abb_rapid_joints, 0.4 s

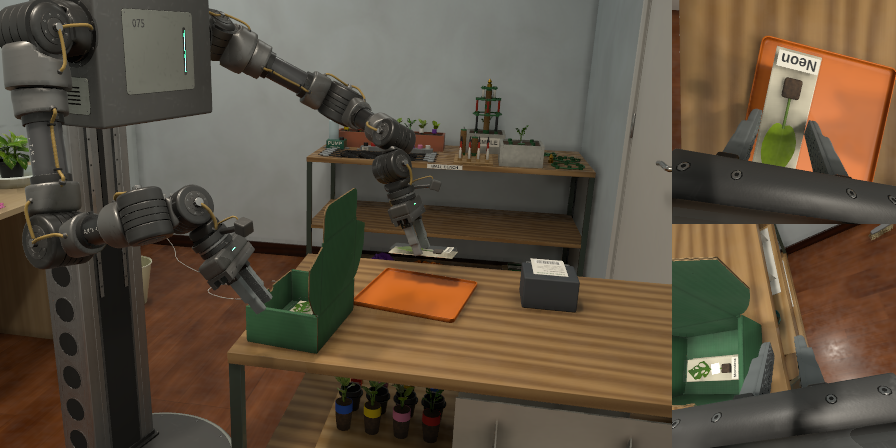R joints 8 9 5 108 -75 -63 67, 512 -206 895, 54 27 -80, 23 -96 -16, 26. L joints 54 40 -72 76 -53 -35 110, 623 337 860, 40 2 -92, 5 -100 -1, 51. Torso joints 866. Base. Camera 1110 -1116 1350, -43 86 -28, 89 45 2
T_ROB_R: MoveAbsJ [8.1,9.0,4.9,108.2,-75.2,-63.4,67.3], vmax, fine, tool0;
T_ROB_R: g_MoveTo 25.5;
T_ROB_L: MoveAbsJ [54.2,39.6,-72.2,76.3,-52.5,-35.1,109.9], vmax, fine, tool0;
T_ROB_L: g_MoveTo 51.5;
Set_torso [865.7];
Set_base [0.0,0.0,0.0];

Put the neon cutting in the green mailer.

T_ROB_R: MoveAbsJ [8.1,9.0,4.9,108.2,-75.4,-63.4,67.5], vmax, fine, tool0;
T_ROB_L: MoveAbsJ [50.0,47.3,-73.6,98.8,-52.1,-40.2,106.2], vmax, fine, tool0;
T_ROB_L: g_MoveTo 49.4;
